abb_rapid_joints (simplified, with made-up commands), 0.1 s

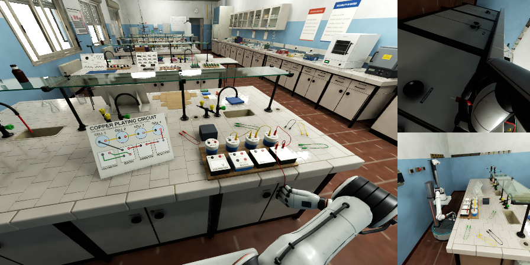R joints 74 63 82 28 103 103, 453 -455 789, 91 -2 -40, 0 100 -5, 0, tips 24 53 154, 26 79 156, 9 63 90, -14 59 80, -31 59 73. Torso joints 516. Base. Camera 27 137 1599, 80 -15 -58, -18 -98 0
MoveAbsJ [74.0,62.6,81.6,27.7,103.3,102.8], v10, fine, tool0;
g_MoveTo 0.0;
Set_thumb [24.4,53.0,153.9];
Set_index [26.0,78.8,156.3];
Set_middle [9.2,62.6,90.1];
Set_ring [-14.0,59.3,80.3];
Set_little [-30.9,59.5,72.8];
Set_torso [516.1];
Set_base [0.0,0.0,0.0];

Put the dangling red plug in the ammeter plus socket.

MoveAbsJ [76.0,57.7,86.2,26.6,103.7,102.3], v200, fine, tool0;
Set_thumb [25.5,61.1,150.6];
Set_index [27.1,71.5,152.8];
Set_middle [9.2,63.5,89.5];
Set_ring [-14.9,60.7,79.6];
Set_little [-30.6,59.9,71.9];
